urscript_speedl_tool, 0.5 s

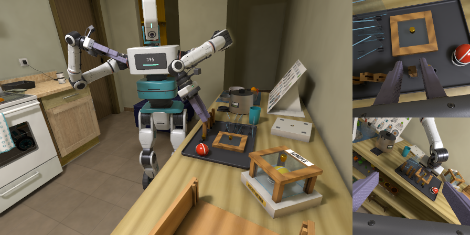R -290 74 992, 91 39 -15, -2 -33 -95, 128. L 116 339 780, 48 85 -23, -43 0 -90, 34. Base. Camera 446, -2 39 92, 100 6 0

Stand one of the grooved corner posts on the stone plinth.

speedl(in_tool([0.000, 0.000, 0.000, 0.00, 0.00, 0.00]), a=5) # right
rq_move(0) # right
speedl(in_tool([-0.039, 0.000, 0.060, 0.00, 0.00, 0.00]), a=5) # left
rq_move(188) # left
set_base([0.000, 0.000, 0.000])
